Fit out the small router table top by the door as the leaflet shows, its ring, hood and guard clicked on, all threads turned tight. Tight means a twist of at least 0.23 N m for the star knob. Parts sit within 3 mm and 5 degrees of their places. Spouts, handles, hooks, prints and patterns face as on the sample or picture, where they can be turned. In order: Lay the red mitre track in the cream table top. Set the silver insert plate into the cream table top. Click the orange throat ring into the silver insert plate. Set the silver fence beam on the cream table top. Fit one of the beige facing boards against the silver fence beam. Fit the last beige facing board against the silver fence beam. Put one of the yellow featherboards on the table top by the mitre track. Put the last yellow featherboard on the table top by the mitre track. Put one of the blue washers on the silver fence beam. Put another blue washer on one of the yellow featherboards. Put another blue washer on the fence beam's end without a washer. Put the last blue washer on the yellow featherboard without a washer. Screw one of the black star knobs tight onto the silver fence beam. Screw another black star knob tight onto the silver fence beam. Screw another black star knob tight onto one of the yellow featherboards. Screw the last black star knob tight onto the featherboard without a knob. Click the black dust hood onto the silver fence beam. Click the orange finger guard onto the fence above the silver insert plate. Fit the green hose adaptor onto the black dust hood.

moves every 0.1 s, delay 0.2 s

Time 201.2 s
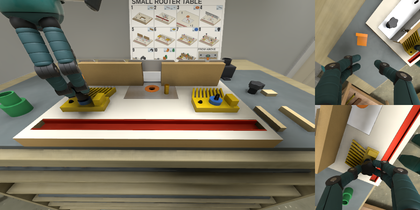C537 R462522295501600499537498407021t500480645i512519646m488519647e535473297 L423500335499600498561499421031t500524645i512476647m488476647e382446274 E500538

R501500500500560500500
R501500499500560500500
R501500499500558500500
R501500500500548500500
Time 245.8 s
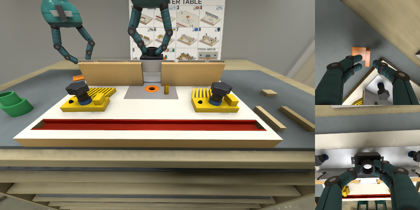C537 R496515333499600499600501500022t500479645i512519646m488516646e563461301 L431525350500600499583500555024t500521645i512480647m488480647e395449287 E500538

R500506498
R500507500
R500508500
R500508500
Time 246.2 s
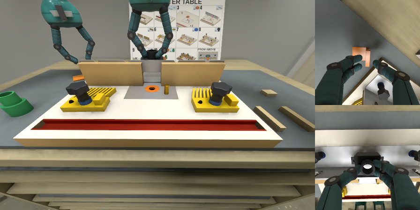C537 R496517331501600500600499503022t500479645i512519646m488516646e563461301 L431525350500600499583500555024t500521645i512480647m488480647e395449287 E500538

R500507500
R500506500
R500507500t500522491i500481492m500483493
R500509500t500524489i500479491m500481492
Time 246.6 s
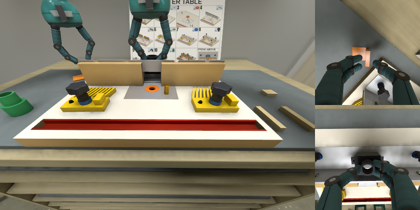C537 R496520331501600500600499503022t500479645i512519646m488516646e563463301 L431525350500600499583500555024t500521645i512480647m488480647e395449287 E500538

R500511500t500527487i500476490m500478491
R500512500t500528486i500475489m500477490
R501513500t500529486i500477491
R501513500
R501514500
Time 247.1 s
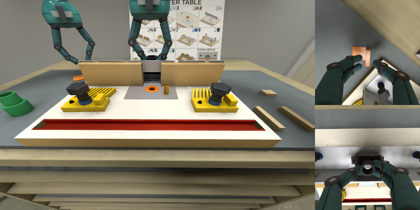C539 R493523331500600501600499505021t500480644i512519646m488516646e562466303 L428528348500600500582500557024t500521645i512480647m488480647e394452284 E500538

hold
R501514501
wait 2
R501510500 L500504502
R501506500 L500508502
R501501500 L500511502
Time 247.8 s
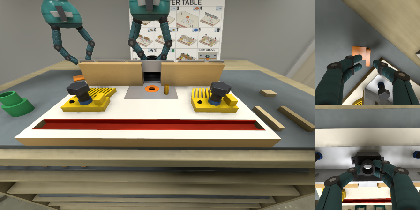C539 R493523331500600501600500506021t500480644i512519646m488516646e562467303 L428528348500600500582500557024t500521645i512480647m488480647e394452285 E500538

R501498500 L500512501
R501497500 L500511501
L500508500
hold
